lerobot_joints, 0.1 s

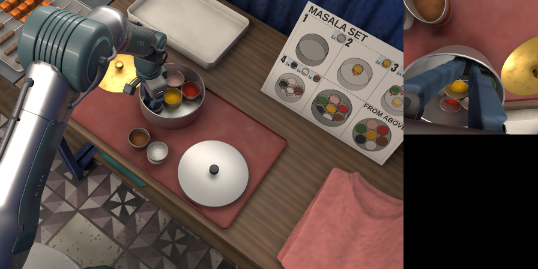R joints -2 58 84 0 37 40, 658 23 42, 0 0 -100, 61 79 0, 12. Torso joints 282. Base. Camera 109 -280 1050, 45 11 -89, 38 -92 7
{"j1.pos": -2.2, "j2.pos": 58.4, "j3.pos": 84.3, "j4.pos": -0.2, "j5.pos": 37.2, "j6.pos": 40.1, "grip.pos": 14, "t1.pos": 281.9, "forward.pos": 0.0, "left.pos": 0.0, "turn_left.pos": 0.0}

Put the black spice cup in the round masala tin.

{"j1.pos": -2.2, "j2.pos": 58.5, "j3.pos": 84.1, "j4.pos": -0.2, "j5.pos": 37.3, "j6.pos": 40.1, "grip.pos": 7, "t1.pos": 281.8, "forward.pos": 0.1, "left.pos": -0.1, "turn_left.pos": 0.0}
